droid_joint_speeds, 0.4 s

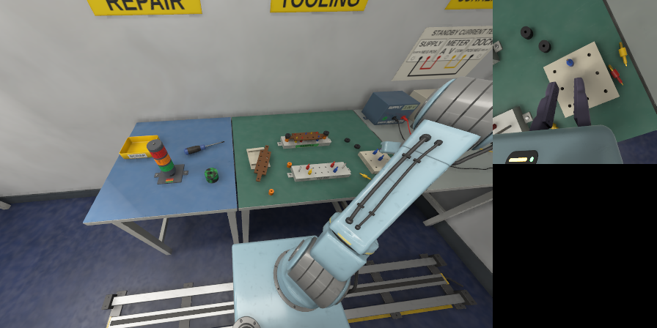R joints 50 34 -13 100 59 43 69, 444 -475 90, 63 -16 -76, -25 -97 0, 25. Torso joints 352. Base. Camera 17 177 585, 64 -6 -77, -10 -100 0

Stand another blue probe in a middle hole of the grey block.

[-0.01, 0.16, 0.08, -0.09, 0.14, -0.11, -0.04, 0.66, 0.000, 0.000, 0.000, 0.000]
